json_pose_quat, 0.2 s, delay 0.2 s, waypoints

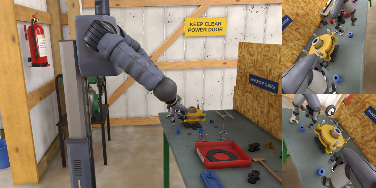R 421 84 65, -1 0 -100, 82 57 -1, 24, tips 15 20 124, 15 74 125, 6 43 75, -10 40 66, -21 39 59. L 416 301 62, 1 0 -100, -76 65 -1, 23, tips 15 -20 124, 15 -73 125, 6 -44 75, -10 -40 66, -22 -40 59. Base. Camera 254 -1214 553, -3 97 -24, 100 2 -3
{"right": {"position": [0.421, 0.084, 0.065], "rotation": [0.003, -0.463, -0.887, 0.001], "gripper": 0.024, "thumb": [0.015, 0.020, 0.124], "index": [0.015, 0.074, 0.125], "middle": [0.006, 0.043, 0.075], "ring": [-0.010, 0.040, 0.066], "little": [-0.021, 0.039, 0.059]}, "left": {"position": [0.416, 0.301, 0.062], "rotation": [0.002, -0.420, 0.907, -0.002], "gripper": 0.023, "thumb": [0.015, -0.020, 0.124], "index": [0.015, -0.073, 0.125], "middle": [0.006, -0.044, 0.075], "ring": [-0.010, -0.040, 0.066], "little": [-0.022, -0.040, 0.059]}, "base": [0.000, 0.000, 0.000]}

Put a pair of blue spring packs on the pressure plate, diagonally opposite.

{"right": {"position": [0.421, 0.084, 0.055], "gripper": 0.018, "thumb": [0.015, 0.026, 0.123], "index": [0.015, 0.068, 0.124], "middle": [0.006, 0.043, 0.074], "ring": [-0.010, 0.040, 0.065], "little": [-0.021, 0.039, 0.058]}, "left": {"position": [0.416, 0.301, 0.052], "rotation": [0.002, -0.426, 0.905, -0.002], "gripper": 0.019, "thumb": [0.015, -0.026, 0.124], "index": [0.016, -0.068, 0.125], "middle": [0.006, -0.044, 0.074], "little": [-0.021, -0.040, 0.059]}}
